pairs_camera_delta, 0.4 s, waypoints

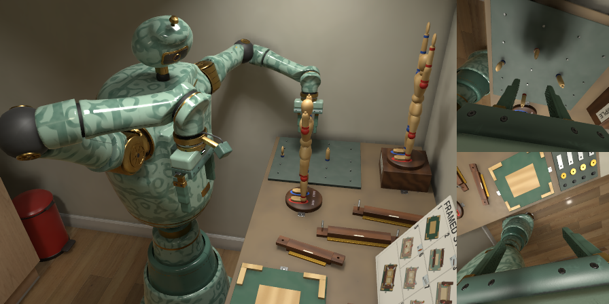R -66 85 887, 8 84 54, -39 53 -75, 110. L 319 -92 1610, 2 93 37, 97 7 -23, 50. Base. Camera 953, -7 -84 -54

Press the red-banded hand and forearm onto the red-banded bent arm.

R: position x=+0 y=+0 z=+0 | L: position x=+9 y=+22 z=+55 rotation rx=+0.6 ry=+0.1 rz=-0.4 | base forward=+0 left=+0 turn_left=+0.0
